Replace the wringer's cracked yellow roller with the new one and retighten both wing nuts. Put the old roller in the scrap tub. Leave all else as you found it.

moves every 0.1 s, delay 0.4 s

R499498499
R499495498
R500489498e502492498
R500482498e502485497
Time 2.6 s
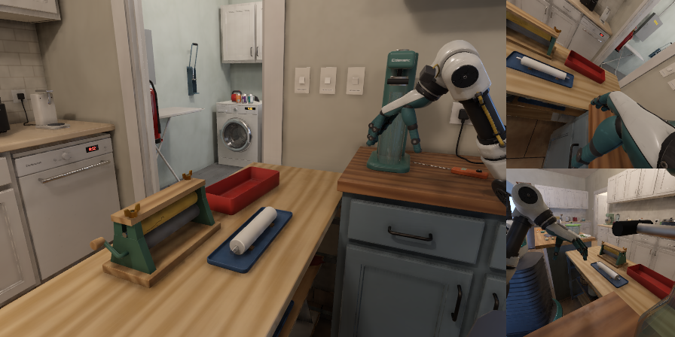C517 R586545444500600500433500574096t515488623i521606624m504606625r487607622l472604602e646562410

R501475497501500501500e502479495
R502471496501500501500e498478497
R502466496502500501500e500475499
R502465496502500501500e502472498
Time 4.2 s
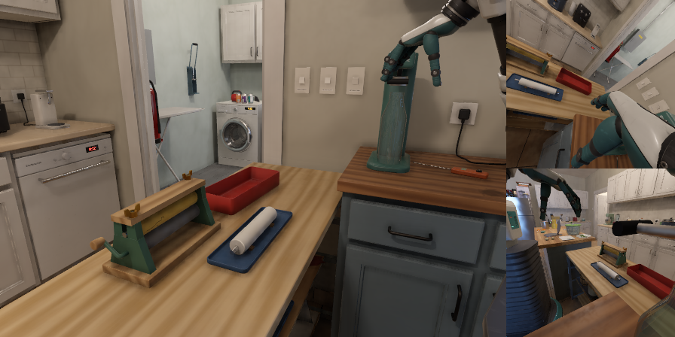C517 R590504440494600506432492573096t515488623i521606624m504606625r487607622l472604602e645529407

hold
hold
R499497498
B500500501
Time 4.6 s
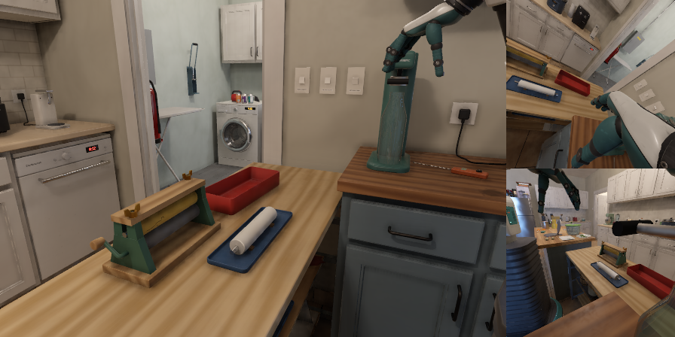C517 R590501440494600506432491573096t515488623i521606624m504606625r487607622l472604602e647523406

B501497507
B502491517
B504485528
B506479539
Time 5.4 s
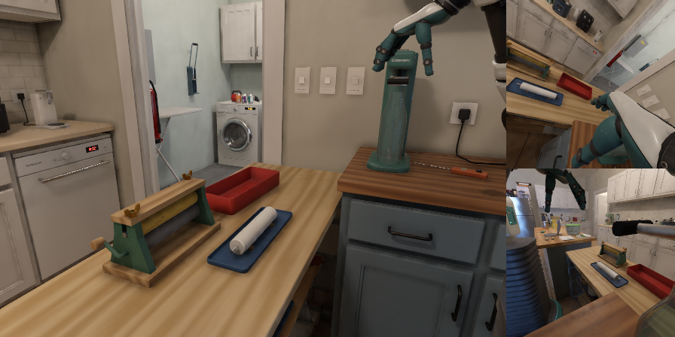C517 R584500443494600506428491569096t515488623i521606624m504606625r487607622l472604602e644523411

B513461577
B513459580
B514459581
B514459580
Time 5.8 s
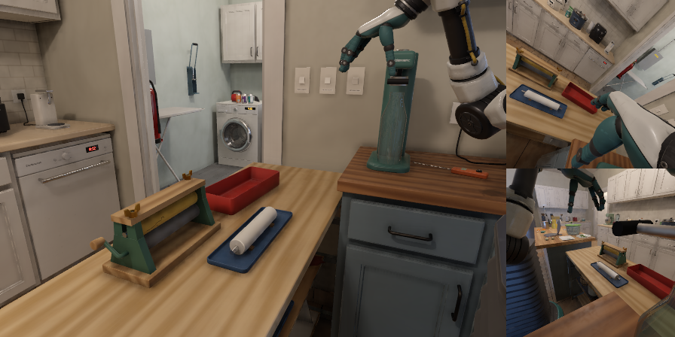C517 R565500451493600505417491555096t515488623i521606624m504606625r487607622l472604602e630523429

B513461576
B512463572
B511466567
B509470559
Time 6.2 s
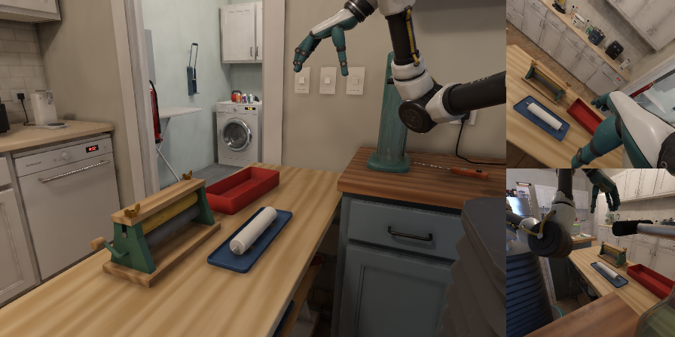C517 R537500456492600503406491534096t515488623i521606624m504606625r487607622l472604602e606523449

B508475549
B506479540
B504485529
B502491517
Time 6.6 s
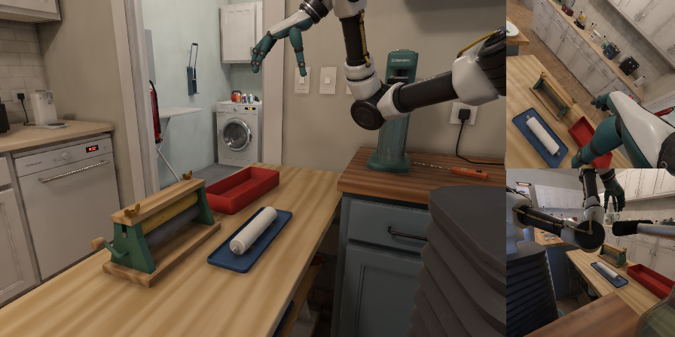C517 R513500455491600501401491514096t515488623i521606624m504606625r487607622l472604602e580524463

hold
hold
hold
hold
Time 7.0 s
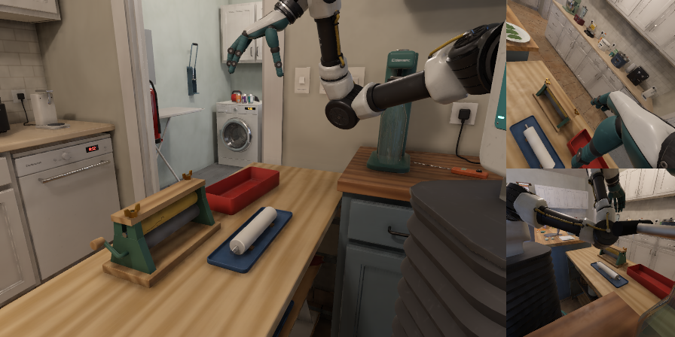C517 R500500452491600500400491503096t515488623i521606624m504606625r487607622l472604602e564524468

hold
hold
hold
hold
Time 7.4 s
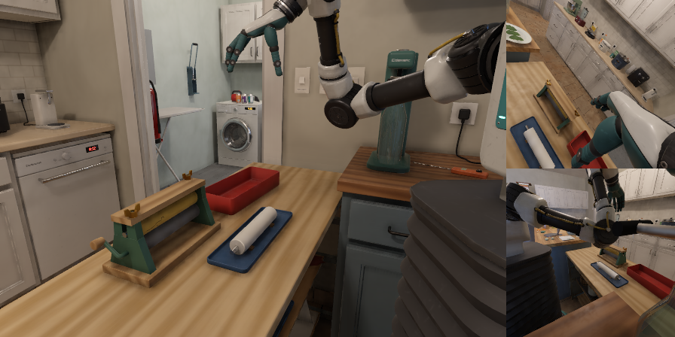C517 R500500451491600500400491503096t515488623i521606624m504606625r487607622l472604602e563524468

hold
hold
Rr500497501
Ri501500500m501500500r500476499l501488505
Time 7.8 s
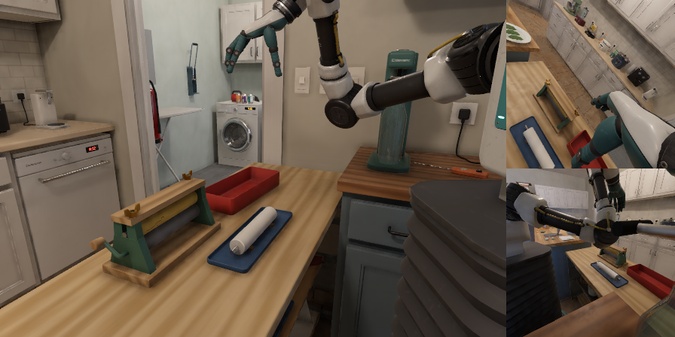C517 R500500452491600500400491503096t515488623i521606624m504606625r487607622l472604602e564523469

Ri502500500m502500500r501442481l505457504
Ri502500500r502442455l507438480
Rr503466451l505453456
Rl502481459
Rl500499479
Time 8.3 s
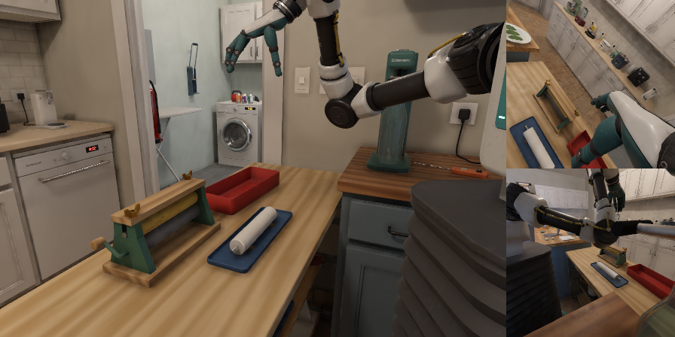C517 R500500451491600500400491503096t515488623i521606624m504606625r487604622l472604603e564523468

Rl501500495
R499501498t500508501i500489501m500492500r500500496l501501496
R496509496t500512501i500485501m500488500
R492520493500501499500t500514501i500487500m500488500l500501498
